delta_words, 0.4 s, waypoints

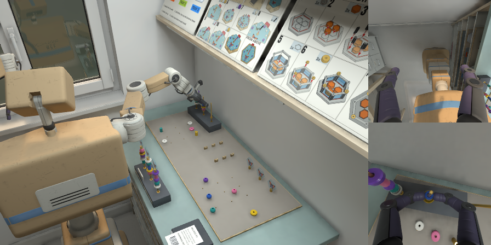R 70 882 1493, 51 77 38, 60 0 -80, 11, tips 0 -15 130, 0 13 130. L -733 681 1149, 0 100 0, 91 0 42, 126, tips 0 75 146, 0 -74 147. Base. Camera 1001, -3 56 83, 100 5 0

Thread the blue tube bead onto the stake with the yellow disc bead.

R down 2 tipaway 0 close 11t500504498i500496498 L right 0 B500500500
